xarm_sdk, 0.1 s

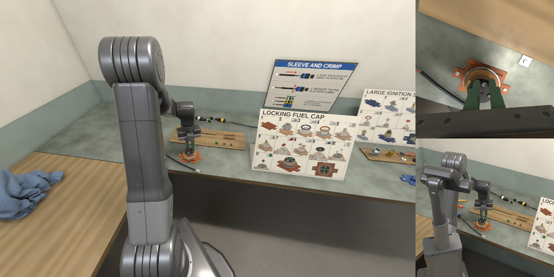R 435 -314 59, 0 1 -100, -31 -95 -1, 15. Camera -100 -50 643, 61 -43 -67, -58 -82 0
arm.set_servo_cartesian([434.6, -314.2, 59.2, -179.7, 0.2, -18.2])
arm.set_gripper_position(113)

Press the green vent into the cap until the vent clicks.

arm.set_servo_cartesian([434.7, -315.0, 61.8, -179.9, 0.3, -16.2])
arm.set_gripper_position(175)
